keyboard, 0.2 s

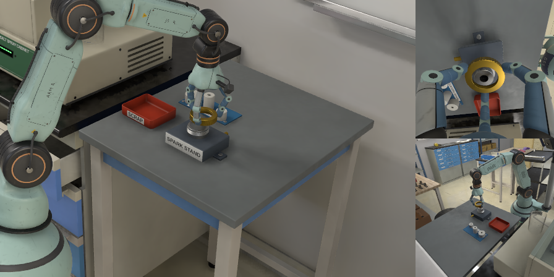R 48 943 1625, -1 100 0, -99 -1 -17, 68, tips 0 -41 146, 37 21 146, -36 21 146. Base. Camera 1058, 3 53 85, 100 -6 0

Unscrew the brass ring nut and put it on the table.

> d23 f2 s35 e6 x15 middle 0 -1 0
